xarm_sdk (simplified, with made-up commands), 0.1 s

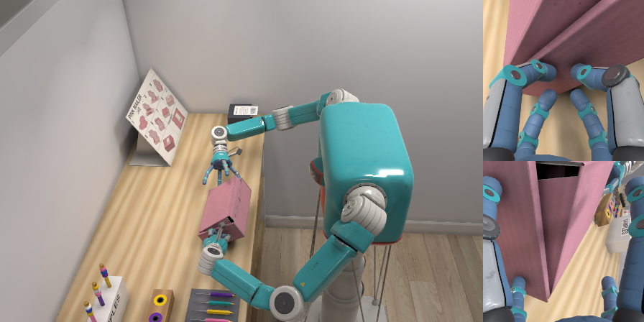R 482 -147 970, -14 93 -34, 94 23 24, 126, tips 0 -73 123, 73 0 123, 0 73 123, -73 0 123. L 481 99 926, 1 -86 -51, -90 -23 38, 24, tips 0 19 123, 18 0 123, 0 -19 123, -19 0 123. Base. Camera 268 1186 2196, 8 -76 -64, -100 -6 -5
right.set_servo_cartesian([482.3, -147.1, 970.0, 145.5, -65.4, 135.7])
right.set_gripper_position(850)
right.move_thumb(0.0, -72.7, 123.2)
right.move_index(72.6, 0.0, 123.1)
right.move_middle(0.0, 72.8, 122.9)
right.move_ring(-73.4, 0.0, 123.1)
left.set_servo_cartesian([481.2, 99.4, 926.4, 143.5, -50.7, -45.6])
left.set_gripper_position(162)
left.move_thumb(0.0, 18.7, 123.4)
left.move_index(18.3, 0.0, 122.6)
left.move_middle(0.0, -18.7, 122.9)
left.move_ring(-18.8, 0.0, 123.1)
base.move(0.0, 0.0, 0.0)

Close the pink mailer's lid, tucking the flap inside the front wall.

right.set_servo_cartesian([472.0, -142.5, 965.4, 134.4, -59.3, 145.1])
right.set_gripper_position(792)
right.move_thumb(0.0, -67.9, 125.0)
right.move_index(73.0, 0.0, 122.8)
right.move_ring(-67.3, 0.0, 124.9)
left.set_servo_cartesian([475.5, 95.7, 921.2, 152.7, -56.6, -53.5])
left.set_gripper_position(166)
left.move_thumb(0.0, 18.8, 123.5)
left.move_index(29.4, 0.0, 126.1)
left.move_middle(0.0, -18.7, 123.6)
left.move_ring(-19.7, 0.0, 123.3)
base.move(0.2, 0.0, 0.0)
